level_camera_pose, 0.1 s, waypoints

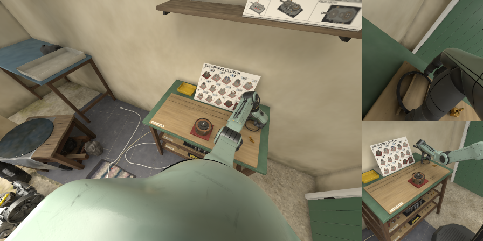R 529 728 496, 0 100 0, 90 0 -43, 68, tips 20 -3 148, 20 115 149, 8 53 90, -13 48 80. Base. Camera 767, 0 81 59, 100 0 0
R632682374500600500590500457068t500500500i500500500m500500500r500500500 B500500500

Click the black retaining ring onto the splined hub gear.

R632682374500600500590500457053t500506502i500491502m500499496r500500496 B500501500
